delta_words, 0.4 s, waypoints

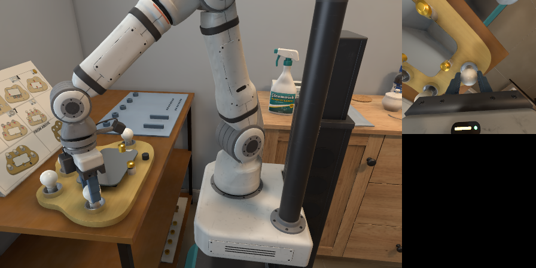R -257 412 500, 0 100 0, 66 0 -75, 38. Base. Camera 1261, 0 46 89, 100 0 0

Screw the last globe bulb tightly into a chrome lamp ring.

R right 0 ccw 54 open 15 B500500500
